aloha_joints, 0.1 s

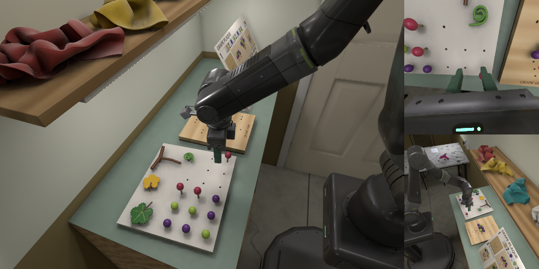R joints -7 32 97 0 50 -5, 499 -15 90, 0 0 -100, 21 -98 0, 36. Torso joints 472. Base. Camera 356 394 583, 31 -66 -69, -93 -37 -6
[-0.116, 0.564, 1.700, -0.001, 0.876, -0.093, 0.33, 0.472, 0.000, 0.000, 0.000]

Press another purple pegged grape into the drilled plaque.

[-0.166, 0.555, 1.715, -0.002, 0.871, -0.209, 0.33, 0.472, 0.000, 0.000, 0.000]
